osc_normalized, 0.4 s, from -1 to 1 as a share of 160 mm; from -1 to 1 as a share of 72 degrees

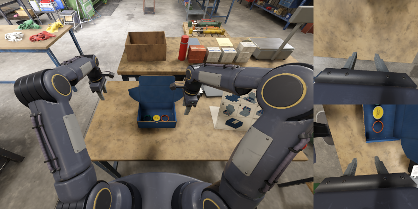R 464 -154 208, -3 3 -100, 100 0 -3, 50. L 591 324 181, 0 0 -100, -100 1 0, 50. Base. Head 0 50. Camera 50 1 737, 64 0 -77, 0 -100 0

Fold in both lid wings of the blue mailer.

[0.486, -0.209, 0.082, 0.013, 0.002, 0.000, 0.09, 0.098, -0.398, 0.118, -0.018, 0.008, 0.001, 0.09, 0.000, 0.000, 0.000, 0.000, 0.000]
